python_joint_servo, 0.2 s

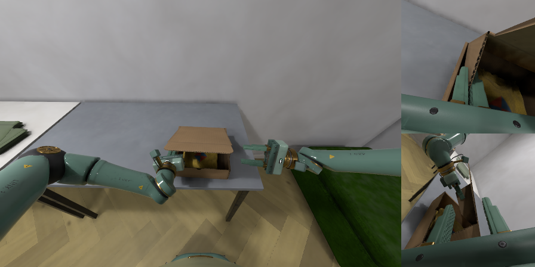R joints 96 60 -135 104 -132 -59 163, 412 -158 236, 14 99 -3, 43 -3 90, 45. L joints 72 30 -117 111 12 -105 158, 511 120 142, 97 -1 -26, 3 -99 16, 3. Torso joints 381. Base. Head 0 45. Camera 133 0 620, 71 0 -71, 0 -100 0
right.servo_j([1.672, 1.047, -2.353, 1.818, -2.306, -1.032, 2.837])
right.gripper.move(0.045)
left.servo_j([1.249, 0.529, -2.039, 1.939, 0.206, -1.832, 2.757])
left.gripper.move(0.003)
torso.move(0.381)
base.move(0.000, 0.000, 0.000)
head.move(-0.001, 0.786)

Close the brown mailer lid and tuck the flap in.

right.servo_j([1.684, 1.042, -2.360, 1.812, -2.322, -1.040, 2.850])
left.servo_j([1.246, 0.527, -2.034, 1.937, 0.213, -1.836, 2.757])
left.gripper.move(0.005)
head.move(0.000, 0.785)
